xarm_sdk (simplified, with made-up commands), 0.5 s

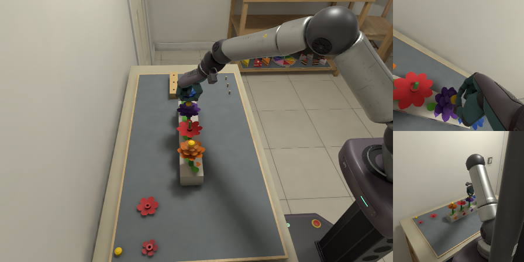R 603 -357 180, 0 0 -100, 99 -17 0, 0, tips 17 39 106, 19 51 108, 7 43 74, -10 41 66, -21 39 59. Base. Camera 630 415 819, -5 -69 -72, -100 6 2
arm.set_servo_cartesian([603.4, -356.9, 180.0, 179.9, -0.1, 80.2])
arm.set_gripper_position(0)
arm.move_thumb(17.1, 39.2, 106.4)
arm.move_index(19.1, 51.5, 107.7)
arm.move_middle(6.5, 43.2, 73.7)
arm.move_ring(-9.8, 40.5, 65.8)
arm.move_little(-21.1, 38.6, 59.0)
base.move(0.0, 0.0, 0.0)

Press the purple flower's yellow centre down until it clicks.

arm.set_servo_cartesian([601.9, -356.5, 168.1, 180.1, 0.0, 80.2])
arm.set_gripper_position(2)
arm.move_thumb(18.0, 46.6, 101.9)
arm.move_index(20.3, 43.7, 103.2)
arm.move_middle(6.5, 43.2, 70.7)
arm.move_ring(-9.8, 40.5, 62.7)
arm.move_little(-20.6, 39.1, 56.5)
base.move(0.0, -0.1, 0.0)
